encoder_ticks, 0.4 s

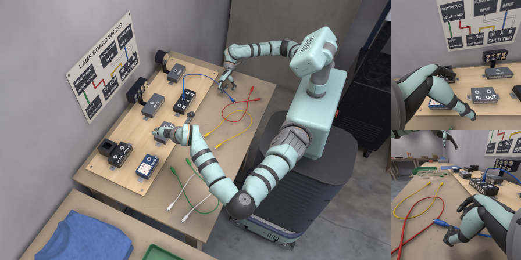R joints 46 54 -39 98 135 -77 15, 428 -118 914, -57 40 -72, 58 82 0, 24, tips 13 14 91, 13 65 92, 6 36 62. L joints 35 95 -15 116 94 -61 94, 518 332 1080, 23 -52 -82, -91 -41 0, 81, tips 13 10 103, 18 -89 104, 3 -89 105. Torso joints 232. Base. Camera 91 931 2120, 26 -51 -82, -89 -45 0
2571,2667,1604,3166,3583,1173,2218,24,13,14,91,13,65,92,6,36,62,2442,3125,1876,3369,3122,1358,3118,81,13,10,103,18,-89,104,3,-89,105,232,0,0,2048

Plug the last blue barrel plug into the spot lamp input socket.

2546,2663,1596,3212,3539,1211,2231,16,14,19,91,14,60,92,6,36,62,2442,3126,1877,3370,3122,1359,3118,81,13,10,103,18,-89,104,3,-89,105,232,0,0,2048
